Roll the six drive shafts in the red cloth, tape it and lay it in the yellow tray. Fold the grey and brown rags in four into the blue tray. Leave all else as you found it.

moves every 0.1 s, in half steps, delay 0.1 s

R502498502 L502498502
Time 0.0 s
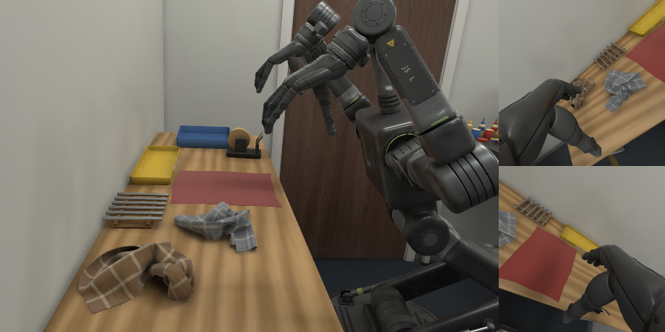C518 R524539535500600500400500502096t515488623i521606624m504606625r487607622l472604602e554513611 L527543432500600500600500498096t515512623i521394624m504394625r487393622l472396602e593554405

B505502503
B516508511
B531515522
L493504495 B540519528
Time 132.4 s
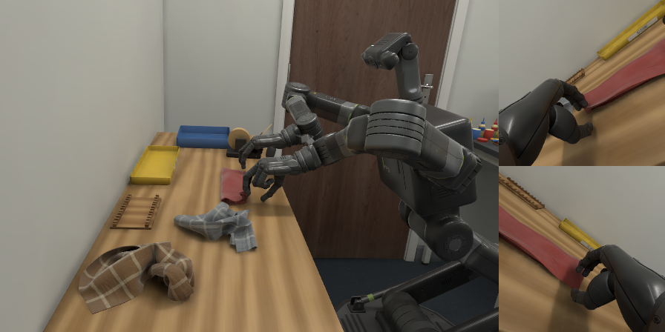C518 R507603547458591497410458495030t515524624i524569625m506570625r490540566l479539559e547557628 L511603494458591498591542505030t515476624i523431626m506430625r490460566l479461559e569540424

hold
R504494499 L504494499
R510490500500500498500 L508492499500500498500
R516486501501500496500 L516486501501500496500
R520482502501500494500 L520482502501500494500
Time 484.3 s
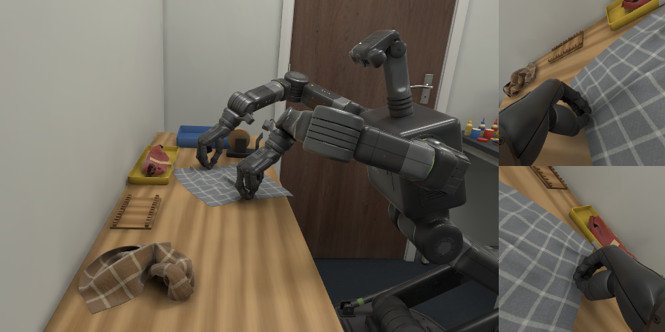C518 R474606557498600497410497456000t516546621i524552624m506551623r490543556l478542551e546548631 L506606501497600500589502545000t515460623i525448625m506447624r490457556l478458551e544546435

hold
Li496511496
hold
R502496498 L500496498t502480492
R502492498 L500492498
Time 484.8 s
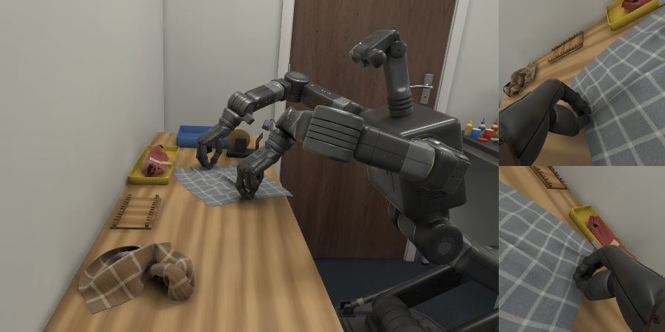C518 R474606557498600497410497456000t516546621i524552624m506551623r490543556l478542551e546548631 L506606501497600500589502545000t515460623i523448625m507448624r490457556l478458551e544546435

R502484498 L502486498
R502478498t502513494 L502478500i497512495
R504474499t499493503i500501501m500502502r500497510l501497509 L502476500m498509495
R502478498t499496503i500498501m500499502 L502478500
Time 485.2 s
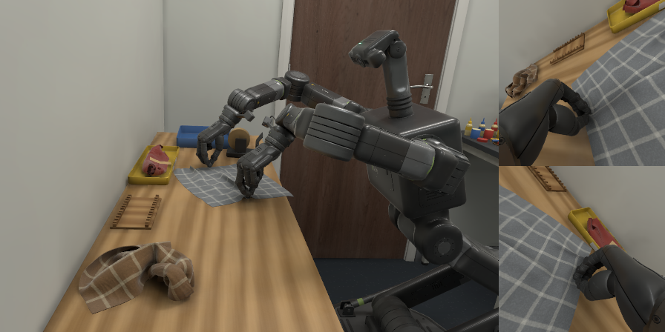C518 R474603557498600497410497456000t516546621i524552624m506551623r490543556l478542551e546547631 L506603501497600500589502546000t515460623i523448626m507448624r490457556l478458551e544545435

R502482498 L502482500
R502488498i499499499m501500500 L500488498
R502492498t500503499i499497499m500499499r500500498l501501498
Rm500498499r500500497 L502496498
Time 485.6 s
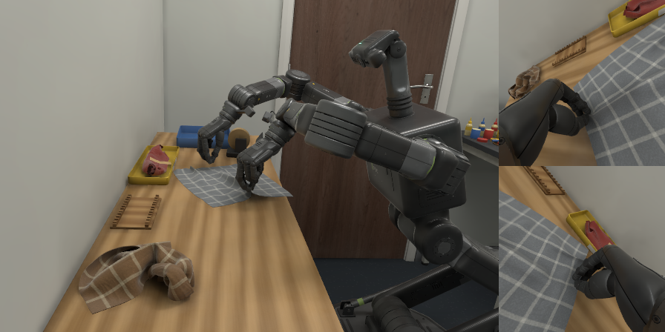C518 R474600557498600497410497456000t515542624i524552625m506551625r490540566l479539560e547546631 L506600501497600500589502546000t514460623i523448626m506448624r490457556l478458551e545543435

Rt500503499r500500497l501500497
Rr500500497l500500498
Rr500501498
Rt500501500i499500500m500501500
R502500498t500491501i501509501m500510501r500500502l500500501
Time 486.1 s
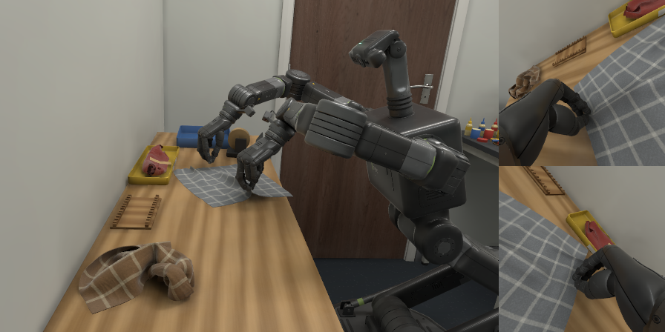C518 R474600557498600497410497456000t515543624i524551625m506551625r490541561l479539556e547546631 L506600501497600500589502546000t514460623i523448626m506448624r490457556l478458551e545543435

R502502498t500480501i501518501m500518501l500500502
R502504498t500478500i501520500m500521500l500500503
R502504498i499515499r500500502
R502504498i499508499r500500502
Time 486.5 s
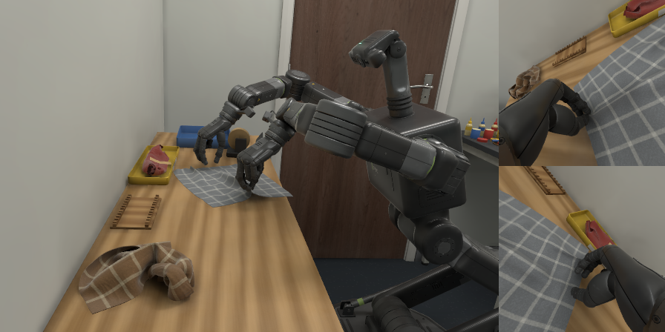C518 R474601557498600497410497456030t515524625i525569626m506570625r490540564l478539558e547546631 L506600501497600500589502545000t514460623i523448626m506448624r490457556l478458551e545543435

R502504498r500500502
R504504499m500501500
R504504499
R502506498
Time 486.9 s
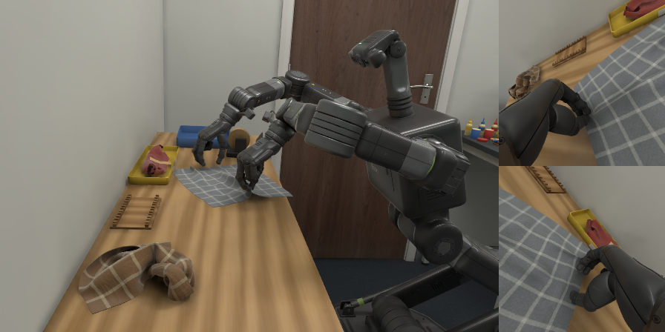C518 R475602557498600497410497456039t515520624i524574625m506574625r490540566l478539559e547547631 L506600501497600500589502545000t514460623i523448626m506448624r490457556l478458551e545543435

R502506498
R502504498
R502502498
R502502498
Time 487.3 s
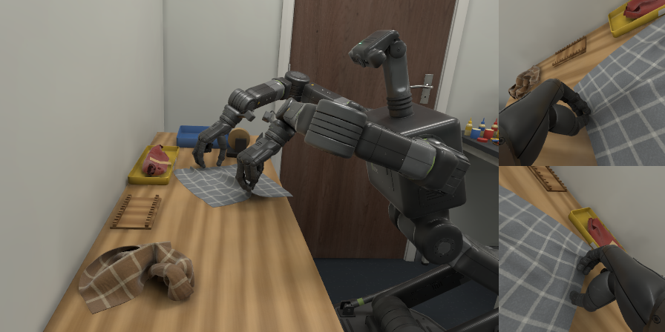C518 R475604557498600497410497456040t515520624i524574625m506574625r490540566l478539559e546547631 L506600501497600500589502545000t514460623i523448626m506448624r490457556l478458551e545543435

hold
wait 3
R502500498
R502502498
R502506498
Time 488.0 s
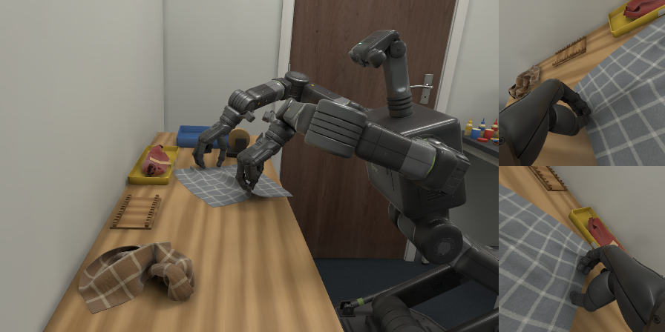C518 R475605557498600497410497456040t515520624i524574625m506574625r490540566l478539559e546548631 L506600501497600500589502546000t514460623i523448626m506448624r490457556l478458551e545543435

R502508498
R502508498
R502506500
hold
